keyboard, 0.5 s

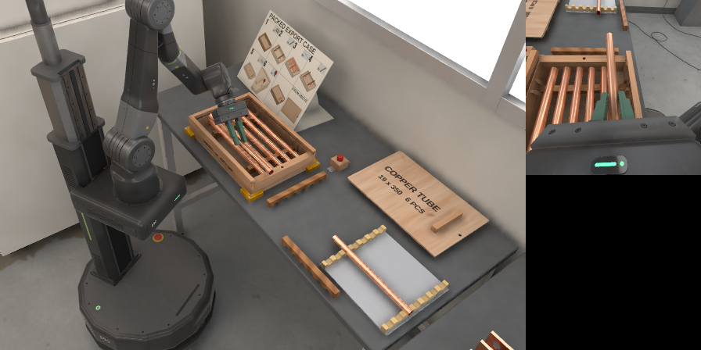R -46 1116 1282, 36 69 -63, -80 -12 -58, 19. Base. Camera 1225, 2 70 71, 100 -3 0

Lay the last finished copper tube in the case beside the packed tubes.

> a36 r2 w28 k1 j2 x18
